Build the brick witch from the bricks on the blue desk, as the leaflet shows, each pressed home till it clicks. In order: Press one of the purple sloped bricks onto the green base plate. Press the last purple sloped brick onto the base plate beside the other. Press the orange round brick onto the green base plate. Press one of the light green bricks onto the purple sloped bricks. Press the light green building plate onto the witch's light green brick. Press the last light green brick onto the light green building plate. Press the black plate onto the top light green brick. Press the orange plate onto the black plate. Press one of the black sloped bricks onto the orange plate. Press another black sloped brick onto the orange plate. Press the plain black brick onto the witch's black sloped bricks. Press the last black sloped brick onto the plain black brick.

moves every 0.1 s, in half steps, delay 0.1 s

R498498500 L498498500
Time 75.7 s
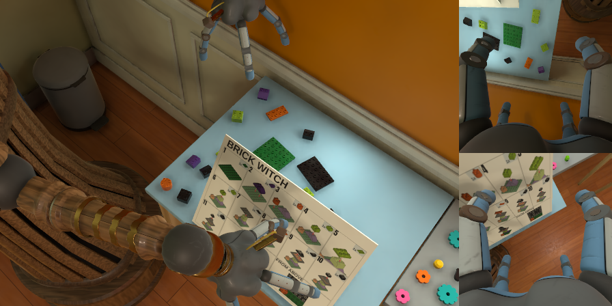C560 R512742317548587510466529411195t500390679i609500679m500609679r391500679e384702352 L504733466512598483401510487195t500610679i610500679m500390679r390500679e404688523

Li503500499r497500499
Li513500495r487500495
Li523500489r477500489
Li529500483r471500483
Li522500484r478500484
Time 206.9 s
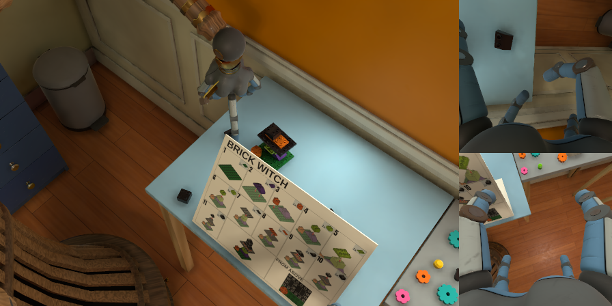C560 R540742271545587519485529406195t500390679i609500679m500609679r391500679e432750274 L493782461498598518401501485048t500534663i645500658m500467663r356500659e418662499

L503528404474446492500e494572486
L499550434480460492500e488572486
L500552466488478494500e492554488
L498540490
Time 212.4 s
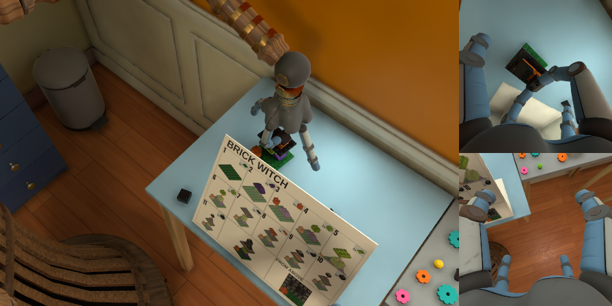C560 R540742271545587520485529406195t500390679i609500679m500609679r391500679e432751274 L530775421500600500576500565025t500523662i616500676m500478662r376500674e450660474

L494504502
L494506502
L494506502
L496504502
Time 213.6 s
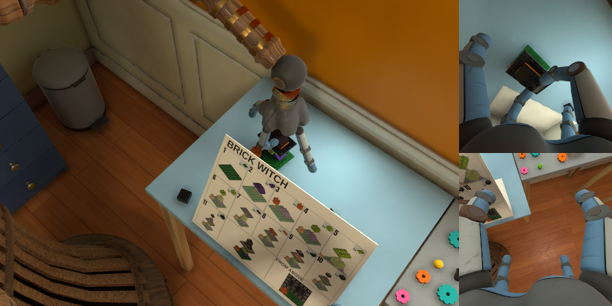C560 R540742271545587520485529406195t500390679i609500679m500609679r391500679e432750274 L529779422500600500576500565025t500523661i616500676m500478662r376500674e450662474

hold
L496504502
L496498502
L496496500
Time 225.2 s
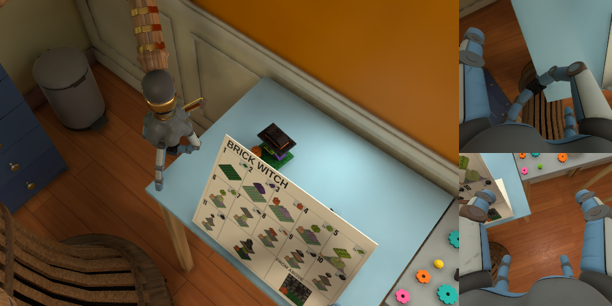C560 R540742271545587520485529406195t500390679i609500679m500609679r391500679e432750274 L453787425500600499597500478025t500523662i625500673m500478662r375500673e426646496

L563466587502464500500e432498535
L589460567502462500500i497500501r504500502e446530526
Re498496500 L600458553502462500500e486518508
L604456545500464500500e522496490
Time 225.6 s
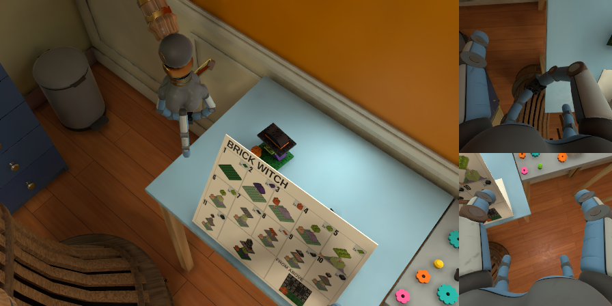C560 R540742271545587520485529406195t500390679i609500679m500609679r391500679e432750274 L468779447500600500600500509025t500523662i619500676m500478662r384500677e411643504

L608456537502464500500i497500501
L610456527502462498500
L608462495502462498500e562506467
L604468461502464498500e582508453
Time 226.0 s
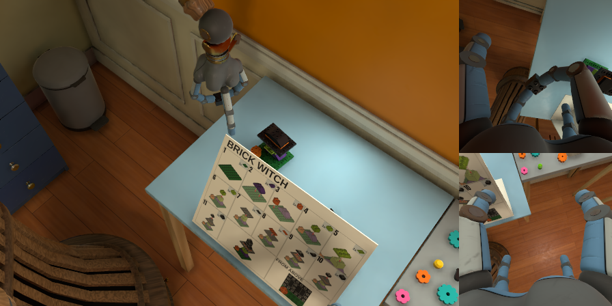C560 R540742271545587519485529406195t500390679i609500679m500609679r391500679e432750274 L489771454500600500594501534025t500523662i617500677m500478662r385500677e416642501

L595474429502468498500e588510445
L587478413500472500500e587512439
L583482407500476498500e587516433
L577490411502482498500e581518431
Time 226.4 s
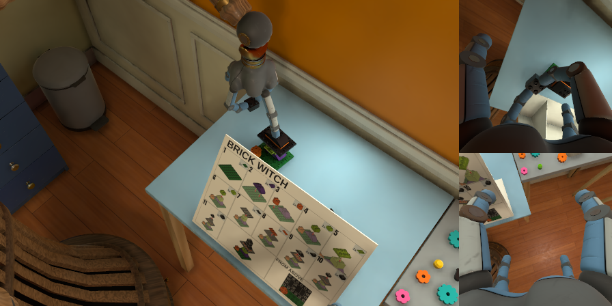C560 R540742271545587519485529406195t500390679i609500679m500609679r391500679e433751274 L511765441499600500583501556025t500523662i616500677m500478662r385500677e434644490

L561504429502488498500e561526441
L544518452500494498500e546530454
L520526476
L504524494500500498500
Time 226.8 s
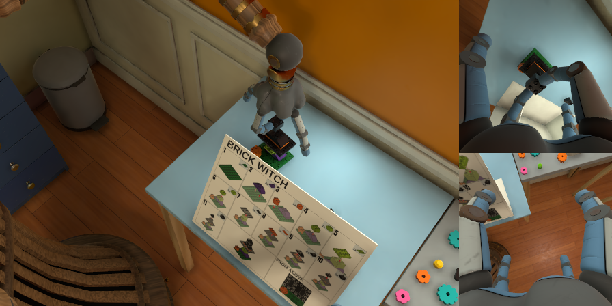C560 R540742271545587520485529406195t500390679i609500679m500609679r391500679e432751274 L526767425499600500576500565025t500523662i616500677m500478662r385500677e449649476

L496512500
hold
hold
L498498500
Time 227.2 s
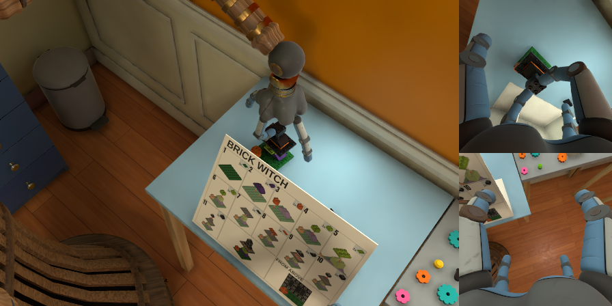C560 R540742271545587520485529406195t500390679i609500679m500609679r391500679e432751274 L526769424500600500576500565025t500523662i616500677m500478662r385500677e449650476

L498500500
L498506500
L498512500500500498500
L498510500
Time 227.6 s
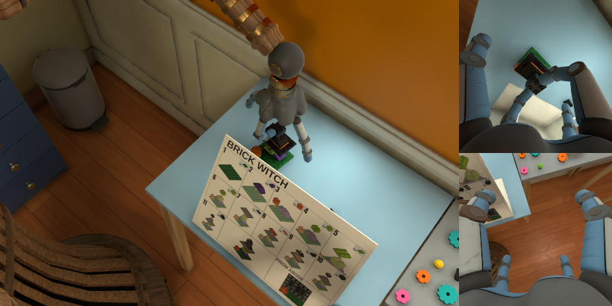C560 R540742271545587520485529406195t500390679i609500679m500609679r391500679e432751274 L526771424500600500576500565025t500523662i616500677m500478662r385500677e449651476

L498506500
L498504500
L498506498
L498506500
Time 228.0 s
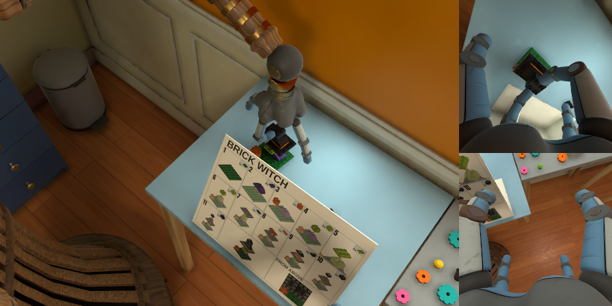C560 R540742271545587520485529406195t500390679i609500679m500609679r391500679e432751274 L526773424501600500576499565025t500523662i616500677m500478662r385500677e449653476

L498510500
L498516500
L498518500
hold
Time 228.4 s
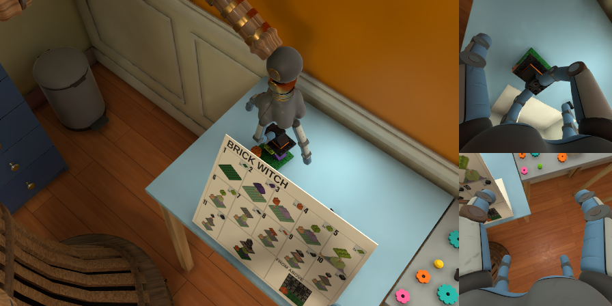C560 R540742271545587520485529406195t500390679i609500679m500609679r391500679e432751274 L526774424501600500576499565025t500523661i616500677m500478661r385500677e449654476

hold
L498504500
L498498500e506498494
L498498500
hold
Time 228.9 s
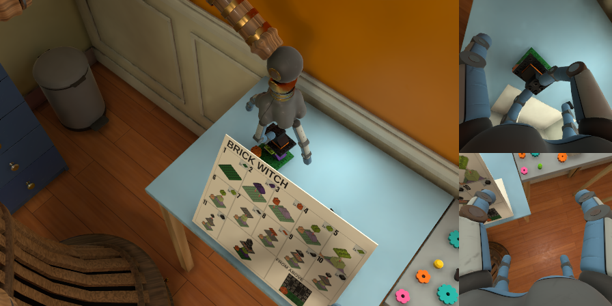C560 R540742271545587520485529406195t500390679i609500679m500609679r391500679e432751274 L526773424501600500576499565025t500523661i616500677m500478662r385500677e449653476

L496498500
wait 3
Lt500492495m500513492
Lt500501500m500501500
Lm500499500
Lt500502500m500499500
Lt500502500m500498500
Lt500502500m500498500
Lt500508501i512500494m500490500r487500493
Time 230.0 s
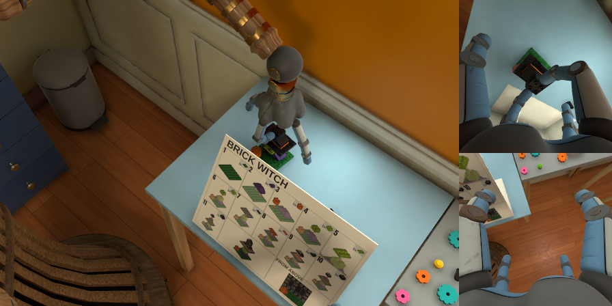C560 R540742271545587520485529406195t500390679i609500679m500609679r391500679e432751274 L526773424501600500576499565031t500526662i616500677m500475662r385500677e449653476

Li517500491r481500490
Li517500490r477500486
Li516500489m500498501
Li513500490r490500491
